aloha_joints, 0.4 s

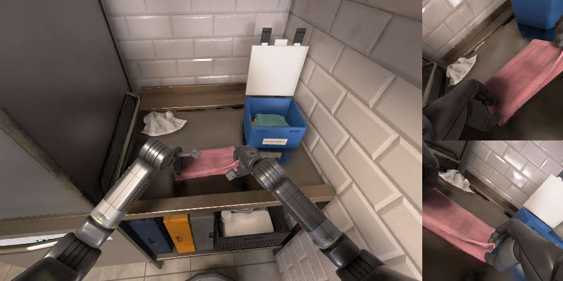R joints 13 26 -28 109 4 -57 36, 499 -157 894, 30 10 -95, 95 7 31, 19, tips 15 30 125, 21 63 125, 4 63 125, -13 64 122, -28 66 110. L joints 31 15 -39 97 15 -83 37, 496 72 891, -7 -5 -100, -99 9 7, 19, tips 15 -30 124, 21 -64 125, 4 -64 125, -13 -64 122, -28 -65 109. Torso joints 382. Base. Head -6 46. Camera 72 -9 1476, 69 -7 -72, -10 -100 0
[0.546, 0.260, -0.683, 1.696, 0.254, -1.449, 0.639, 0.20, 0.015, -0.030, 0.124, 0.021, -0.064, 0.125, 0.004, -0.064, 0.125, -0.013, -0.064, 0.122, -0.028, -0.065, 0.109, 0.227, 0.452, -0.497, 1.910, 0.069, -1.003, 0.626, 0.19, 0.015, 0.030, 0.125, 0.021, 0.063, 0.125, 0.004, 0.063, 0.125, -0.013, 0.064, 0.122, -0.028, 0.066, 0.110, 0.382, 0.000, 0.000, 0.000, -0.098, 0.798]

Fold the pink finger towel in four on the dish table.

[0.560, 0.297, -0.660, 1.802, 0.257, -1.507, 0.638, 0.20, 0.015, -0.030, 0.124, 0.021, -0.064, 0.125, 0.004, -0.064, 0.125, -0.013, -0.063, 0.121, -0.028, -0.065, 0.109, 0.288, 0.487, -0.507, 1.968, 0.155, -1.107, 0.606, 0.19, 0.015, 0.030, 0.125, 0.022, 0.062, 0.125, 0.004, 0.064, 0.125, -0.013, 0.064, 0.122, -0.028, 0.066, 0.110, 0.383, 0.000, 0.000, 0.000, -0.097, 0.799]
